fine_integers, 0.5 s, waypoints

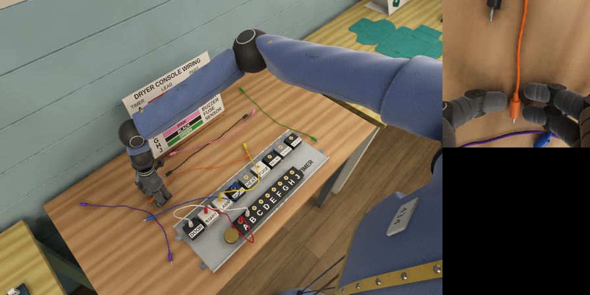R 812 -76 5, -1 7 -100, -100 8 2, 19, tips 0 -23 159, 15 19 160, -15 19 160. Base. Camera 307 243 1031, 31 -52 -80, -87 -49 -2
81180,-7642,528,-21007,22824,956,1897,0,-2293,15907,1517,1858,15994,-1517,1850,16001,0,0,0

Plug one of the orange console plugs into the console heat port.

81158,-7660,380,-20999,22821,946,285,0,-1533,15846,1517,914,15998,-1517,907,16004,2,5,0
